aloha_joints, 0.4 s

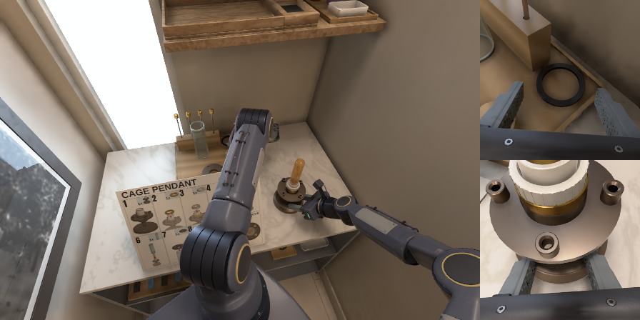R joints -18 90 24 65 4 21 -82, 452 286 767, -8 71 -70, 99 11 0, 50. L joints 35 69 -10 53 -78 58 -56, 450 701 782, -28 76 -59, 94 35 0, 78. Torso joints 531. Base. Head 54 50. Camera 18 64 1540, 38 52 -77, 81 -59 0
[0.610, 1.213, -0.171, 0.919, -1.357, 1.018, -0.974, 0.71, -0.313, 1.574, 0.421, 1.142, 0.070, 0.370, -1.434, 0.45, 0.531, 0.000, 0.000, 0.000, 0.940, 0.872]

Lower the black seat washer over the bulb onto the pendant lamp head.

[0.630, 1.238, -0.171, 0.876, -1.354, 1.007, -0.996, 0.71, -0.320, 1.585, 0.410, 1.132, 0.067, 0.373, -1.431, 0.46, 0.530, 0.000, 0.000, 0.000, 0.937, 0.872]
